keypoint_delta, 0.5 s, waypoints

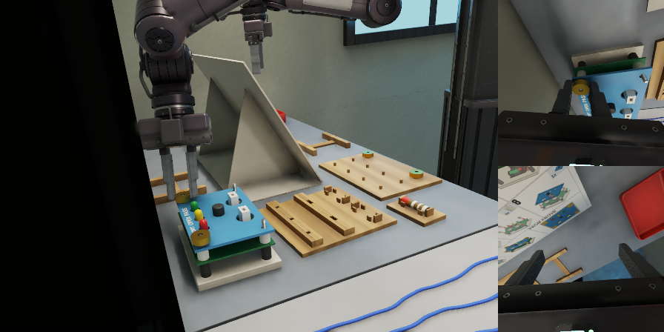R 16 110 1053, 0 100 0, 10 0 99, 110. L -131 242 545, 2 94 -34, 100 0 4, 24. Base. Camera 322, -3 36 93, 100 9 0

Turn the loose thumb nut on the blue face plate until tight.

R500500500 L511500499455499495504499507 B500500500
